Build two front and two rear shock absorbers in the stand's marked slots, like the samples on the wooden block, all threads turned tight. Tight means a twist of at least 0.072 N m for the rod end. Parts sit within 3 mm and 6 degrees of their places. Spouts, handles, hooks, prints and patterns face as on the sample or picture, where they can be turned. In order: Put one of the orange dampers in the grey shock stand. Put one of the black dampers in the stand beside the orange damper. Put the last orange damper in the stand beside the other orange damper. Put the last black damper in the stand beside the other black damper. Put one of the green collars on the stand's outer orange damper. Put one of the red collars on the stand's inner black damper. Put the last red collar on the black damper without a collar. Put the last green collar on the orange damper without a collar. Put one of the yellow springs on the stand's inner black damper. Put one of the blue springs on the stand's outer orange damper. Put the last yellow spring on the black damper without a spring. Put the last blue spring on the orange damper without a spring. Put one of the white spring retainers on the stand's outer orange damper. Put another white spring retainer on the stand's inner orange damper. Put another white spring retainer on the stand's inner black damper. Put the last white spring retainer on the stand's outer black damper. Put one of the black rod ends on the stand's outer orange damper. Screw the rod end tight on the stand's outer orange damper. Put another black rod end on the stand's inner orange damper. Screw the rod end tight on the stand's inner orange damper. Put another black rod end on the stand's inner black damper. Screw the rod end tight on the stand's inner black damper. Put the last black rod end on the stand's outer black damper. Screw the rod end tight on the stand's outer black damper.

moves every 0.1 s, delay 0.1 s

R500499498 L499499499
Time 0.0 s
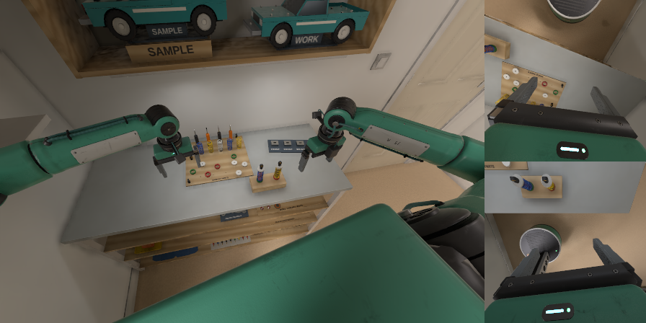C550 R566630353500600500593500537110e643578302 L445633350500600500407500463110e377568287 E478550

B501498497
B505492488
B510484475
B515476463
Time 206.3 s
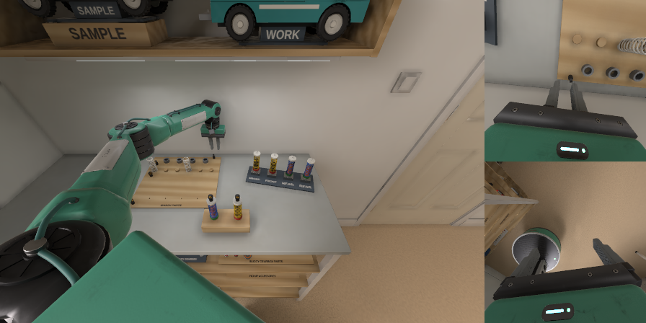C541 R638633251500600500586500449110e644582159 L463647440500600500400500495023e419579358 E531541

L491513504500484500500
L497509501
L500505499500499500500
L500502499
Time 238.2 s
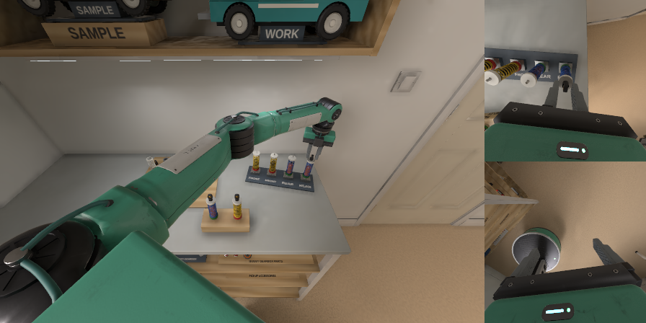C541 R637633251500600500586500449110e644581159 L575627400500600500595500469025e494570352 E531541

L499499499500451500500e505499497
L498499499500439500500
L498498500501438500500
L498500499500438500500
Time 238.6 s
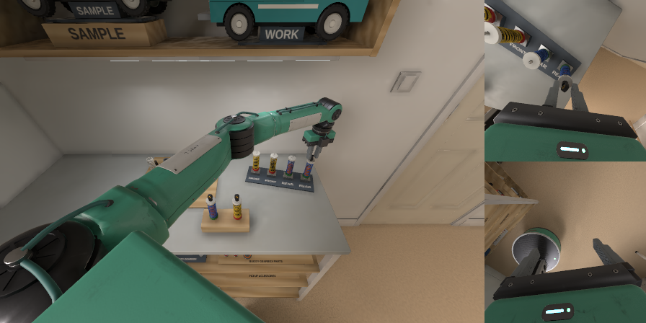C541 R637633251500600500586500449110e644581159 L575628400500600500589500545025e494570352 E531541

L498499499500438500500e505500498
L498499499500438500500
L498498499500438500500
L498499499500438500500e507501498
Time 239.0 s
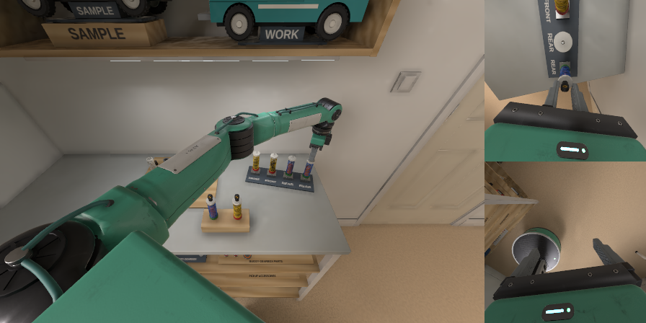C541 R637633251500600500586500449110e644581159 L575628400500600500520500598025e494571352 E531541

L498499499500438500500
L498499499500439500500
L498499499500439500500e507500498
L498499499500438500500
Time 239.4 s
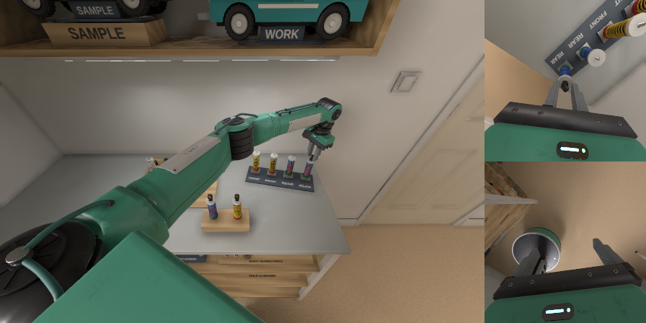C541 R637633251500600500586500449110e644581159 L575628400500600500436500577025e494571352 E531541

L499499499500438500500
L498499499500438500500
L498499499500438500500e506500498
L498499499500439500500
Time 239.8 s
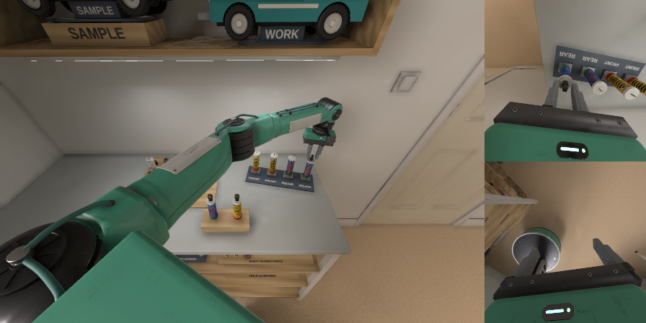C541 R637633251500600500586500449110e644581159 L575628400499600500400499497025e494572352 E531541

L498499500500438500500
L498499499500438500500
L499499499500441500500e503500497
L499499499500452500500
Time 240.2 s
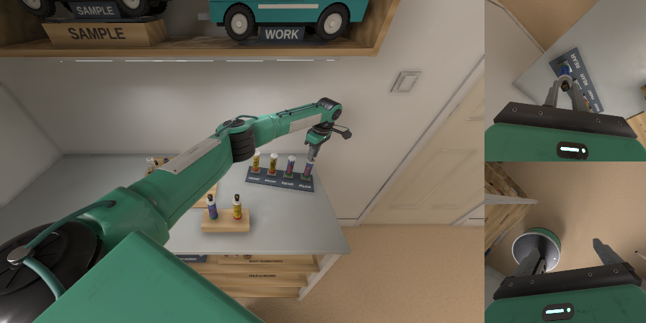C541 R637633251500600500586500449110e644581159 L575628400500600499438499421025e495572352 E531541

L498499500501466500500
L498499499501481500500
L498499499500492500475
L498499499500498499500
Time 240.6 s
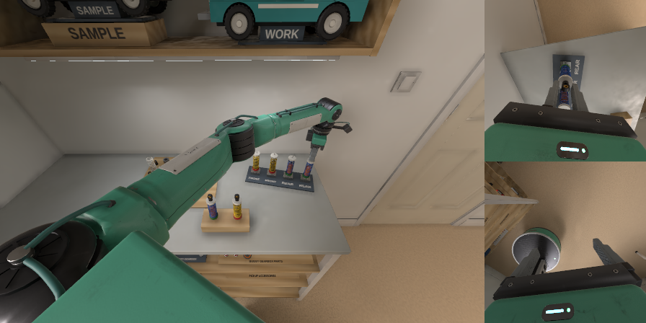C541 R637633251500600500586500449110e644581159 L575628400500600500468500405015e495572352 E531541

hold
L498499499500500500500
L499499499500504500500
L499499499500525500500
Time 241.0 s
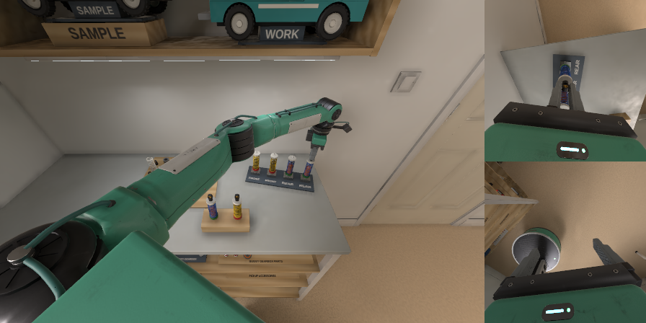C541 R637633251500600500586500449110e644581159 L575628400500600500467500406015e494572352 E531541

L498499499500548500500
L498499499500559500500e504497498
L498499499499562500500
L498499499499561500500
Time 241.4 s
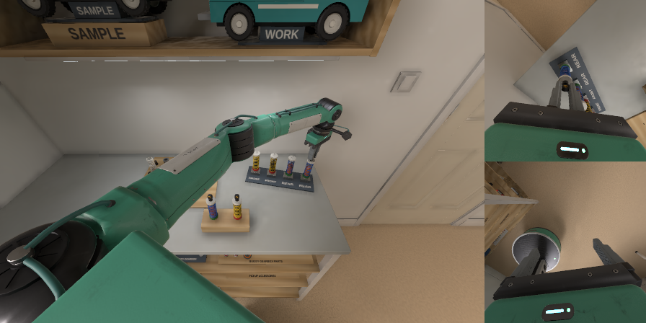C541 R637633251500600500586500449110e644582159 L575628400500600500410500456015e494572352 E531541

L498499499500562500500
L498499499500562500500e504497498
L498499499499562500500
L498499499499562500500
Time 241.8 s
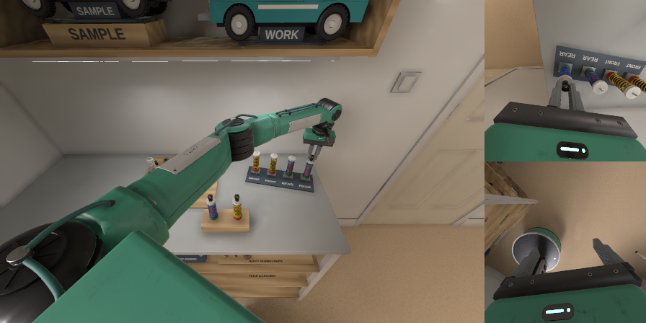C541 R637633251500600500586500449110e644582159 L575628400500600500410500543015e494571352 E531541

L498499499500561500500
L498499499500561500500e503497497
L498499499500562500500
L498499499500562500500
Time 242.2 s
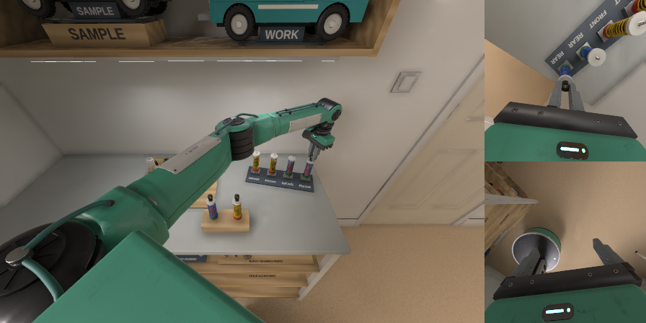C541 R637633251500600500586500449110e644582159 L575628400500600500477500597015e494571352 E531541

L498499499500562500500
L498499499500562500500
L498499499500561500500e503497497
L498499499500562500500
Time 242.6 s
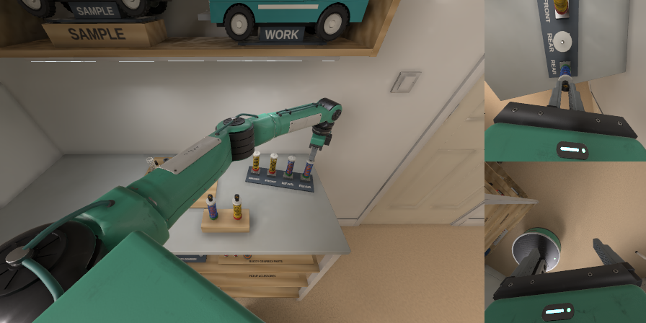C541 R637633251500600500586500449110e644582159 L575628400500600500561500579015e494571352 E531541

L498499500500562500500
L498499500500562500500
L498499499500560499500e502498499
L498499499500549499500
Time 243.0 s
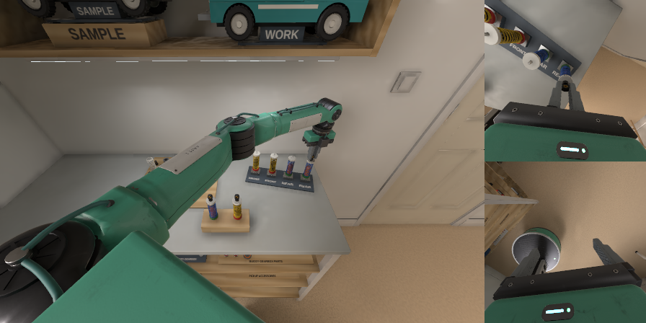C541 R637633251500600500586500449110e644582159 L575628400500600500600500502015e494570352 E531541

L498499499500534500500
L498499499501518500500
hold
hold
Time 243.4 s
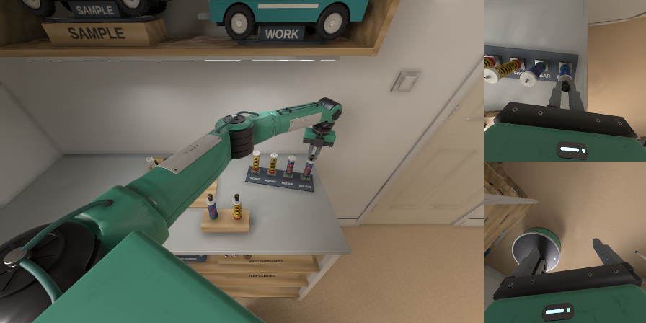C541 R637633251500600500586500449110e644581159 L575628400500600500596500471015e494570353 E531541

hold
L499499500500497500500
L499499500500493500500
L498499499500493500500
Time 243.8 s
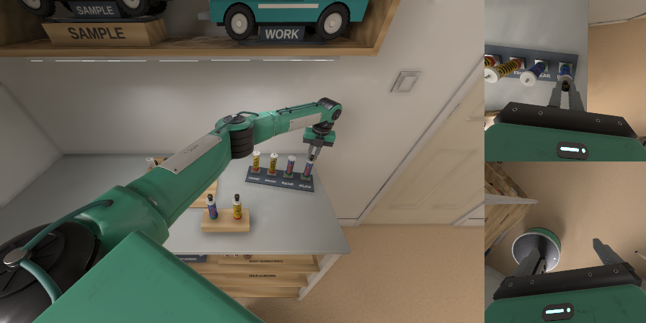C541 R637633251500600500586500449110e644581159 L575628400500600500597500476015e494570352 E531541

L498499499500496500510
hold
hold
hold
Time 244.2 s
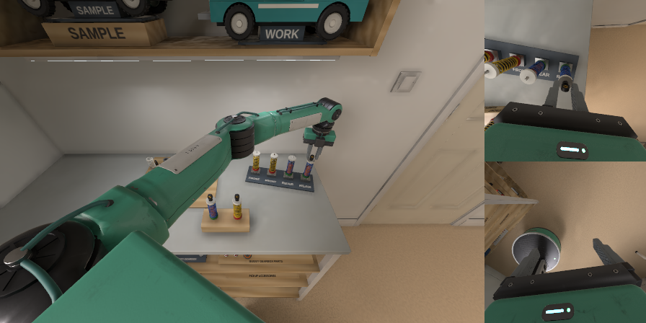C541 R637633251500600500586500449110e644581159 L575628400500600500598500479025e494570352 E531541

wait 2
L498491499
L497484500
L489481500501497499500
L479485500500492500500
